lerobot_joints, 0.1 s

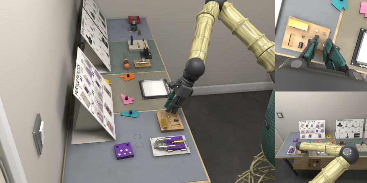R joints 128 43 59 132 -97 -62 77, 619 -96 47, 41 9 -91, 20 -98 0, 23. Torso joints 477. Base. Camera 679 1081 930, 7 -83 -56, -100 -8 -1
{"j1.pos": 128.4, "j2.pos": 43.2, "j3.pos": 58.8, "j4.pos": 132.2, "j5.pos": -96.8, "j6.pos": -62.3, "j7.pos": 77.2, "grip.pos": 21, "t1.pos": 477.1, "forward.pos": 0.0, "left.pos": 0.0, "turn_left.pos": 0.0}

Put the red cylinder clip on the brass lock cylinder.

{"j1.pos": 130.2, "j2.pos": 42.7, "j3.pos": 59.7, "j4.pos": 131.4, "j5.pos": -93.8, "j6.pos": -63.0, "j7.pos": 76.0, "grip.pos": 14, "t1.pos": 477.1, "forward.pos": -0.2, "left.pos": 0.0, "turn_left.pos": 0.0}
